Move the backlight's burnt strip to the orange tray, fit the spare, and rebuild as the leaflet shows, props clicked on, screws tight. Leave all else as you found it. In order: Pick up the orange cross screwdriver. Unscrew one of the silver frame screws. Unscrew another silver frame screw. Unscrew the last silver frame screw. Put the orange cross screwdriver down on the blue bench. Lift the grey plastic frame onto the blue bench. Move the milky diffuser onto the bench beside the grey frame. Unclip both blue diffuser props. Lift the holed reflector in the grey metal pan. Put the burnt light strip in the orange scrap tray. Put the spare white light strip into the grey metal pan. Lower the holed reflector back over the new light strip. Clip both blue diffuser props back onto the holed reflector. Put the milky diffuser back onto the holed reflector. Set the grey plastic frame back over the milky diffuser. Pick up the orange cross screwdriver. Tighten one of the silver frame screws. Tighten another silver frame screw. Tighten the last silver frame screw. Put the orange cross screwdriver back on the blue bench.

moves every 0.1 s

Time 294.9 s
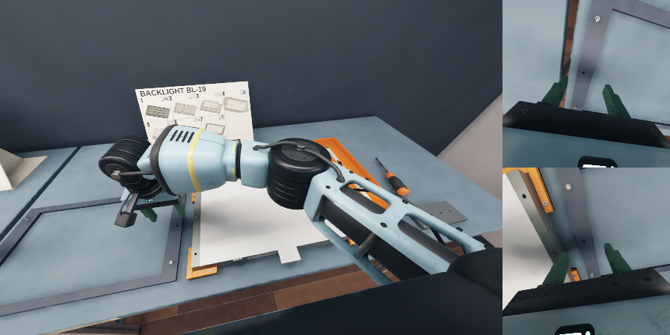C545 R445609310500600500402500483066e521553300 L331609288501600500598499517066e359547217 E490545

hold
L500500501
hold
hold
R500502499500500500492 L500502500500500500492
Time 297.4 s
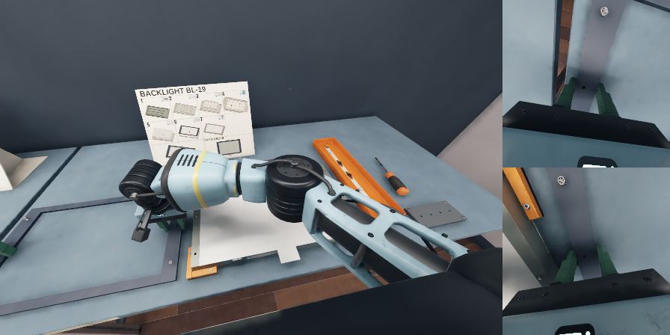C545 R445625309500600500402500483038e521561299 L331625289500600500599500516038e359552220 E490545

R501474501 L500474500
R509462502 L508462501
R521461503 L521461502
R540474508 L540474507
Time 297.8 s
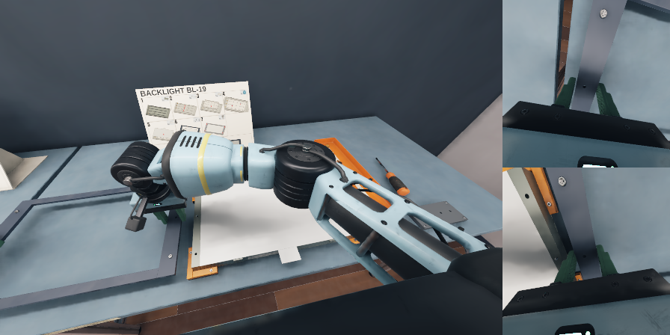C545 R450611310501600500402501482038e526554303 L335611290500600500599500516040e359549217 E490545

R555490512 L555491510e499495500
R563499514 L562500511e500496504
R563499513 L562500511
R563499512500501501500 L562501510
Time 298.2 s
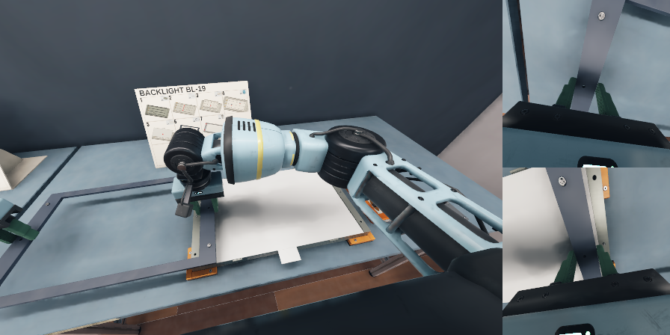C545 R475608315501600500402501482038e551553311 L361608295500600501599500517038e359547217 E490545

R564500512 L563501510
R565501513 L563501511499501500500
R564501514 L563501512
R564500514e562496489 L563501511
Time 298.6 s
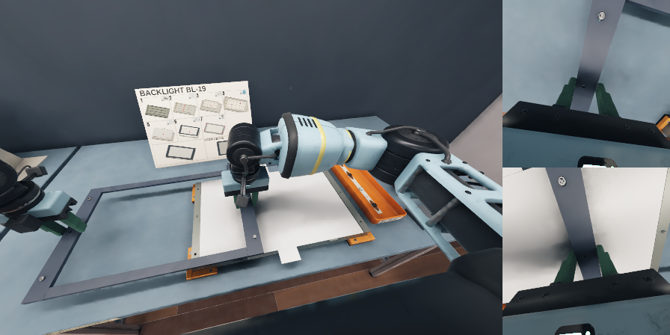C545 R499608319500600500402500481038e579554312 L385609299500600500598500518038e361548228 E490545

R565500513e562496484 L563501511
R564500513e557496481 L562501511
R565501513e556497477 L562503511499501500500
R565499514e552496473 L562501511
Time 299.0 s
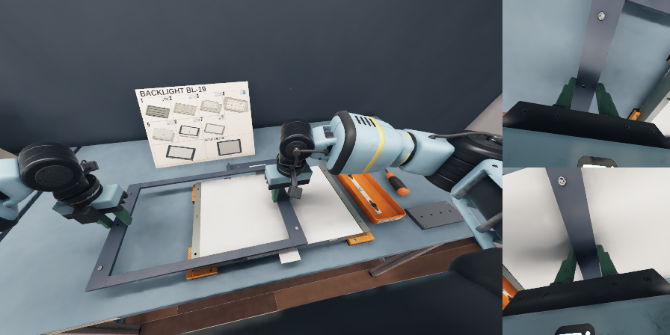C545 R530609325500600500402500481038e604552304 L416609305500600500598500518038e367550245 E490545

R565500514e548496470 L562501511
R562500513 L560501510
R558501512 L555502509499501500500
R546500510 L543501507
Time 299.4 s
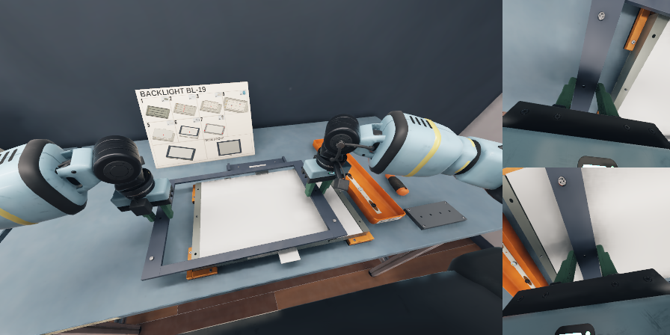C545 R553609330499600499402499481038e622551291 L439609309500600500598500518038e380552264 E490545

R532500507 L529501505e519499520
R517500504501502499500 L514501503
hold
hold
